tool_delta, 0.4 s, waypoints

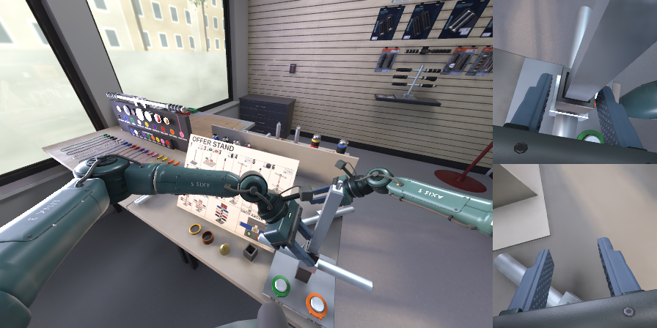R 256 445 443, -64 67 37, 51 1 86, 46. L 151 386 209, 66 68 -33, -44 -1 -90, 46. Base. Head 7 34. Camera 525, 0 56 83, 100 0 0

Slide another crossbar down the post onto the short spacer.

R500500500 L478499434506500494500 B500500500
